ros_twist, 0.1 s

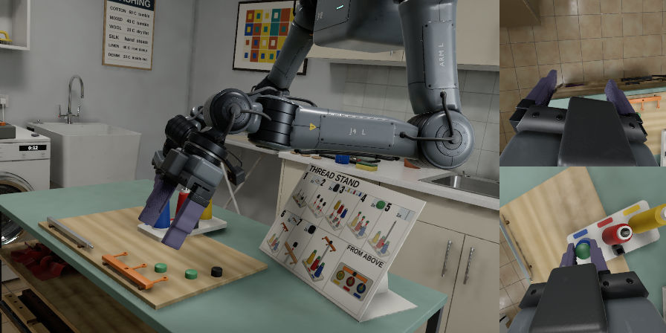R 436 -285 955, 19 -45 -87, -92 -39 0, 28. L 428 333 1050, 44 18 -88, 39 -92 0, 94. Base. Camera 419 979 1280, -18 -97 -19, -98 16 10

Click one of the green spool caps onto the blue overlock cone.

right_twist: {linear: {x: -0.002, y: 0.001, z: 0.056}, angular: {x: 0.00, y: 0.00, z: 0.00}}
right_gripper: {position: 0.000}
left_twist: {linear: {x: 0.000, y: 0.000, z: 0.000}, angular: {x: 0.00, y: 0.00, z: 0.00}}
left_gripper: {position: 0.094}
cmd_vel: {linear: {x: 0.000, y: 0.000}, angular: {z: 0.00}}
